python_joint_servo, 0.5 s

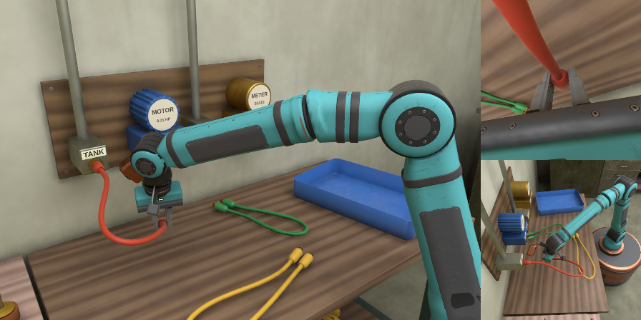R joints -32 15 94 -16 66 62, 730 359 857, 23 -15 -96, 40 91 -5, 23. Camera -101 778 1392, 72 -59 -37, -64 -77 -1
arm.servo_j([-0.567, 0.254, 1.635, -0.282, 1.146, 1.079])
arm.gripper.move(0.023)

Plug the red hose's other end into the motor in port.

arm.servo_j([-0.569, 0.144, 1.646, -0.489, 1.027, 0.912])
arm.gripper.move(0.000)
